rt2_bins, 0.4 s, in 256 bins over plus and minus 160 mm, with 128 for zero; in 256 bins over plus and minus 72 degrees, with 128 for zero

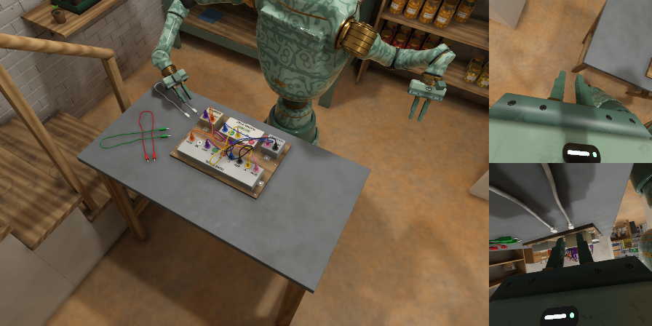R 413 -313 51, 12 81 -57, -99 14 -1, 24. L 59 533 240, 48 18 -86, 34 -94 0, 20. Base. Camera 1137 643 1195, -44 -38 -81, -65 76 0

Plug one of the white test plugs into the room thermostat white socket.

0 130 146 122 128 128 128 200 128 128 128 128 128 128 209 128 128 128
